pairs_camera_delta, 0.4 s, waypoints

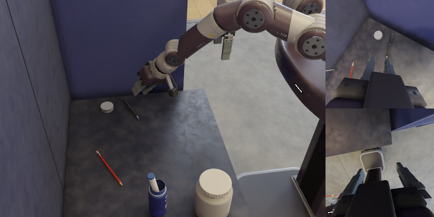R 206 -212 1287, 0 75 66, -15 -66 74, 94. L -78 -63 1265, -52 47 71, 77 -10 63, 29. Camera 944, 0 -75 -66

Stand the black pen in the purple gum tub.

R: position x=+0 y=+0 z=+0 rotation rx=+0.0 ry=+0.0 rz=+0.0 | L: position x=-8 y=+65 z=+80 rotation rx=+20.8 ry=-5.8 rz=-15.9 grip=+14
